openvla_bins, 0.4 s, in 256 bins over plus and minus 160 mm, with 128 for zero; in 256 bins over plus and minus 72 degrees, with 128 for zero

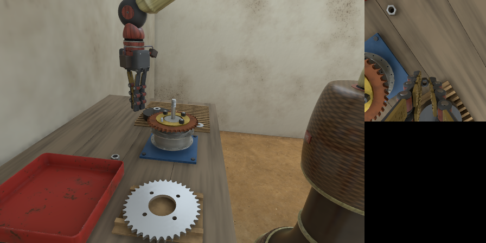R -158 -60 713, -5 92 39, -80 -27 54, 13. Camera 356, 6 -91 -40

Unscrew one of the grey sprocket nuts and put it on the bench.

117 175 158 128 133 130 17
